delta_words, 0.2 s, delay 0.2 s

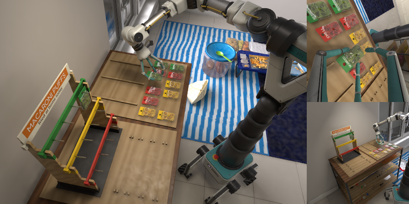R 56 889 911, 52 85 -11, 23 -26 -94, 60, tips 0 -38 199, 29 17 199, -32 18 199. Base. Camera 1020, 3 79 62, 100 -4 0

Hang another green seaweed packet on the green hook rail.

R left 39 up 41 near 110 tipaway 2 tipleft 9 close 16t500504499i499499500m502498500 B500500500
